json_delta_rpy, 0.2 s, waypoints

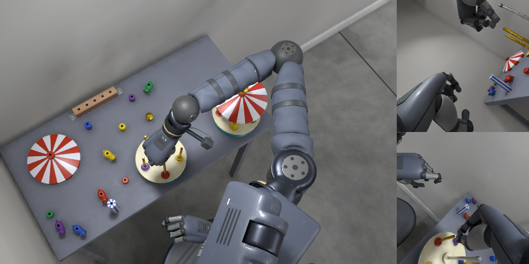R 378 -95 994, 0 0 -100, 10 99 0, 0, tips 14 39 125, 17 50 125, 6 43 73, -9 40 65, -22 40 58. L 240 44 931, 51 61 -60, -63 -21 -75, 25, tips 16 -19 107, 17 -75 107, 6 -43 74, -10 -40 66, -21 -39 59. Base. Camera 104 154 2216, 19 -30 -94, -77 -63 4

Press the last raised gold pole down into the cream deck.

{"right": {"position": {"x": -0.5, "y": 0.0, "z": -13.7}, "thumb": {"thumb_x": 0.1, "thumb_y": 3.6, "thumb_z": -1.1}, "index": {"index_x": -0.2, "index_y": 1.1, "index_z": 0.0}, "middle": {"middle_x": 0.0, "middle_y": 0.0, "middle_z": 0.1}, "ring": {"ring_x": 0.0, "ring_y": -0.1, "ring_z": 0.2}, "little": {"little_x": 0.2, "little_y": 0.0, "little_z": 0.1}}, "left": {"thumb": {"thumb_x": 0.0, "thumb_y": -0.7, "thumb_z": 0.0}, "index": {"index_x": 0.0, "index_y": 0.1, "index_z": -0.1}, "middle": {"middle_x": 0.0, "middle_y": -0.1, "middle_z": -0.5}, "ring": {"ring_x": 0.0, "ring_y": -0.1, "ring_z": 0.0}, "little": {"little_x": 0.2, "little_y": 0.0, "little_z": 0.0}}, "base": {"forward": 0.1, "left": 0.0, "turn_left": 0.0}}
